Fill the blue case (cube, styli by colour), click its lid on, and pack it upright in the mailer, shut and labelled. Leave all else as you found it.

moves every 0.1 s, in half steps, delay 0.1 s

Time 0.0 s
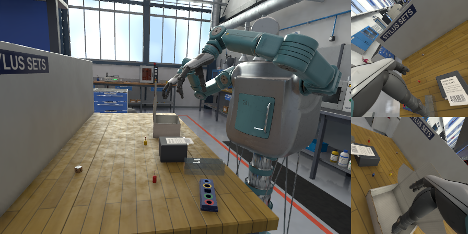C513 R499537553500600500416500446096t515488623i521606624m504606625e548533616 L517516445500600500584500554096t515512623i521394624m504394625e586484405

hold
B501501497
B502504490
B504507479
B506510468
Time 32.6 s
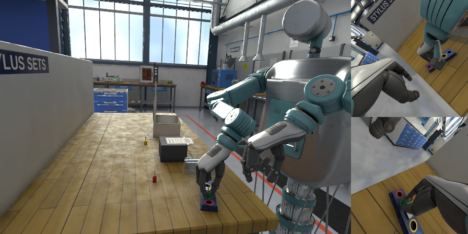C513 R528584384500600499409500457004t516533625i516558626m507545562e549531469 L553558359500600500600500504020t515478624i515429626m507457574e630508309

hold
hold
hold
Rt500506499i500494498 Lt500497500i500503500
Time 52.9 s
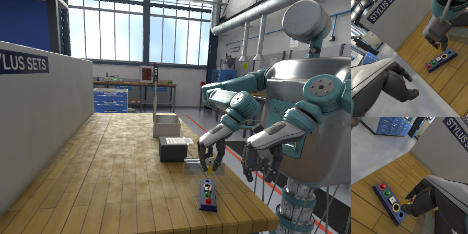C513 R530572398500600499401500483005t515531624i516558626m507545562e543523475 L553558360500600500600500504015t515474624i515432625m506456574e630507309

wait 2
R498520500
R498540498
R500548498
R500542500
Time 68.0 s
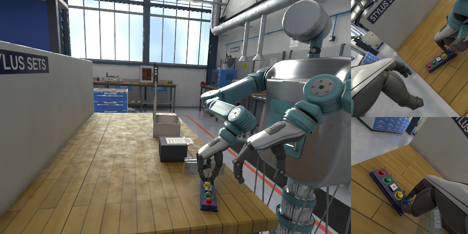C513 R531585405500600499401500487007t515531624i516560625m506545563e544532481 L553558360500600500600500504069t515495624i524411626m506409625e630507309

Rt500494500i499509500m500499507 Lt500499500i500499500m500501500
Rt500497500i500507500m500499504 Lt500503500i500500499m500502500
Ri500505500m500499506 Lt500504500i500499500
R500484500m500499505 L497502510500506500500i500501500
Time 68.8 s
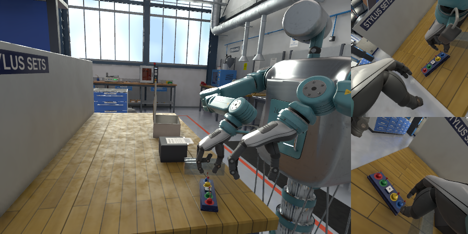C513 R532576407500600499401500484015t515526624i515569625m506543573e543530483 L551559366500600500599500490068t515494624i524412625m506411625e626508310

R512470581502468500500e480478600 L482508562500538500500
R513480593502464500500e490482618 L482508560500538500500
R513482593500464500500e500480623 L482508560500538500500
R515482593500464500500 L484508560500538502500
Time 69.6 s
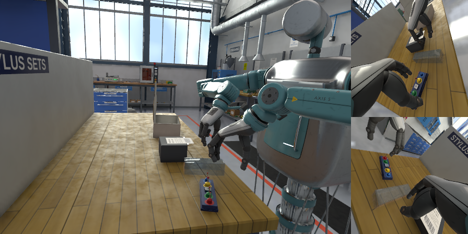C513 R536566444500600500421500439014t515526624i515567625m506543574e542520529 L543563391500600500578500437068t515494624i524412625m506411625e605512316

R513482593500466500500 L484506560500538500500
R513482593500466498500 L484508560500538500500
R513482593502464498500 L482510560500538500500
R513484591502464500500 L482510560500540500500
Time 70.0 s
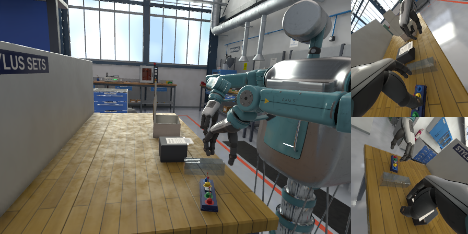C513 R540562466501600500442500419014t515526624i515567625m506543574e562511559 L538565406500600500554500416068t515494624i524412625m506411625e591513325

R513484587500466500500 L482508560500540500500
R511486569500472500500 L484508560500538500500
R507488550500480500500 L484508560500538502500
R503494528 L482508558502538502500
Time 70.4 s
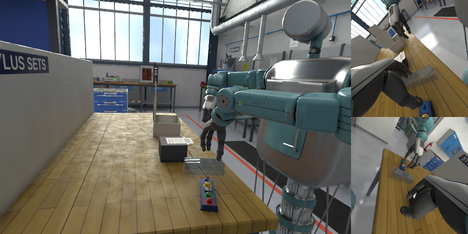C513 R542559480500600499458499409014t515526624i515567625m506543574e576507569 L535567417500600499532499405068t515494624i524412625m506411625e582515334

R501500510502496500500 L481508556502538500500
L486508546500530500500
L489506535500522500500
R500500500 L494502519500512502500
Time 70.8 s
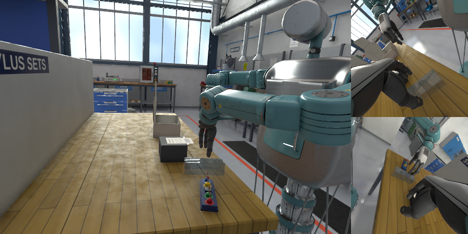C513 R542558482500600500461500408014t515526624i515567625m506543574e580506571 L531568428500600500508500400068t515494624i524412625m506411625e574518346

L499500506e495492509
hold
L500500500500500500500
hold
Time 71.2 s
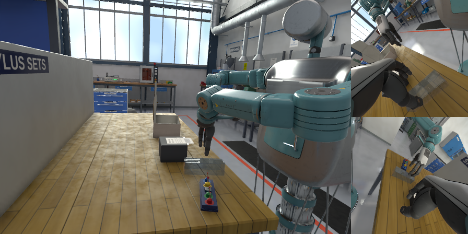C513 R542558482500600500461500408014t515526624i515567625m506543574e579506571 L531568429500600500504500400068t515494624i524412625m506411625e572518349

hold
hold
L500522498
L498544498
L498554500
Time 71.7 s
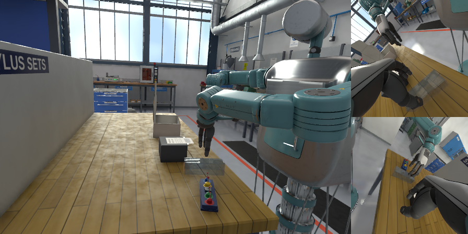C513 R542558482500600500461500408014t515526624i515567625m506543574e579506571 L531570429500600500504500400068t515494624i524412625m506411625e572519349

L498554500
L500546500
L500534500
L500518500
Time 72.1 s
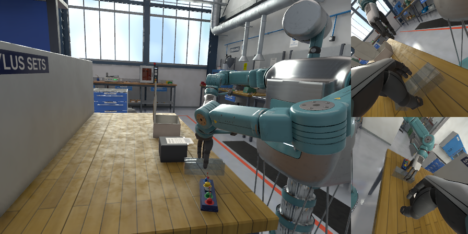C513 R542558482500600500461500408014t515526624i515567625m506543574e579506571 L531581429500600500504500400068t515494624i524412625m506411625e573525350

L500506500
hold
hold
L500500500
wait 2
Lt500494500i500505500m500505500
hold
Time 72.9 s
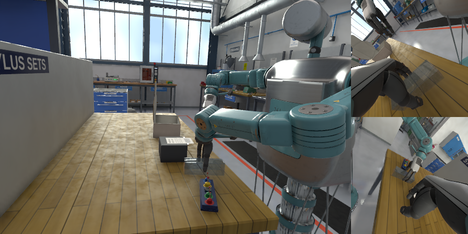C513 R542558482500600500461500408014t515526624i515567625m506543574e579506571 L531583429500600500504500400067t515494624i524412625m506411625e574526351

Li500505500m500505500
Lt500495500i500505500m500505500
Lt500496500i500505500m500505500
Lt500496500i500505500m500505500
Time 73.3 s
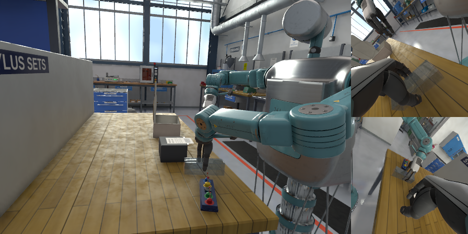C513 R542558482500600500461500408014t515526624i515567625m506543574e579506571 L531583429500600500504500400054t515487624i524419625m506418625e574526351

Lt500496500i500505500m500505500
Lt500496500i500505500m500505500
Lt500496500i500505500m500505500
Lt500501500i500499500m500505500
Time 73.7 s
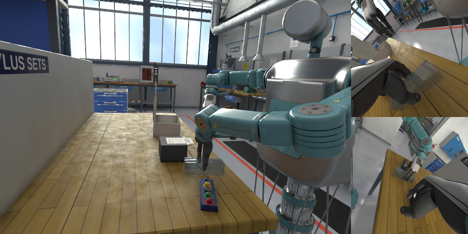C513 R542558482500600500461500408014t515526624i515567625m506543574e579506571 L531583429500600500504500400045t515484624i524425626m506424625e574526351

Lt500494499i500503499m500502499
Lt501486498i499506499m500504499
Lt501480497i499509499m500506498
Lm500507498
L500490500t501481497i499510499m500509498
L500470500i499511498
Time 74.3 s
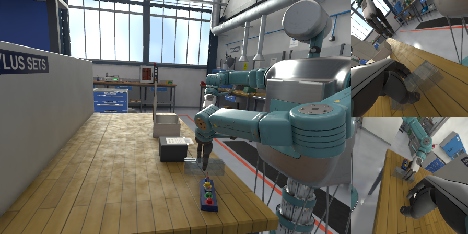C513 R542558482500600500461500408014t515526624i515567625m506543574e579506571 L531583429500600500504500400042t515482624i524425625m506425625e574526351

L500444500500496500500
L500420498500490500500e494452482
L499408494500480500500e498442476
L499406492500470500500e503438472
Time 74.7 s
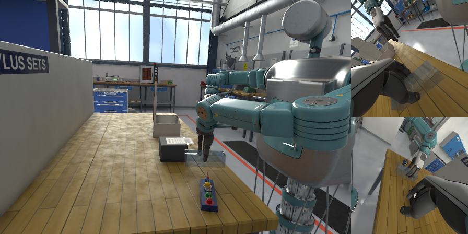C513 R542558482500600500461500408014t515526624i515567625m506543574e579506571 L530570429499600500509500400042t515483624i524426625m507425625e573517347

L501410490500464500500
L501412488500462498500
L498416484500460498500
L498426476500460500500
